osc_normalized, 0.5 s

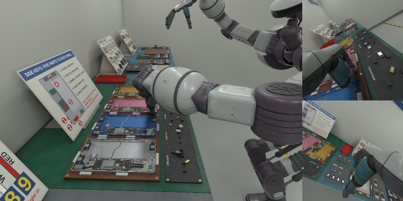R 647 -418 361, 0 0 -100, 100 0 0, 119, tips 21 -14 152, 30 130 154, 6 130 155. L 776 118 4, -3 -13 -99, -17 98 -12, 0, tips 25 -46 131, 27 -73 136, 9 -54 93. Base. Camera 694 969 444, 9 -91 -41, -100 -10 -1

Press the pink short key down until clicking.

[0.000, 0.000, 0.000, 0.000, 0.000, 0.000, -1.00, 0.000, 0.000, 0.000, 0.000, 0.000, 0.000, 0.000, 0.000, 0.000, -0.004, -0.001, 0.074, 0.000, 0.000, 0.000, 0.97, -0.008, 0.011, 0.011, 0.000, 0.000, 0.000, 0.000, 0.000, 0.000, 0.000, 0.000, 0.000]
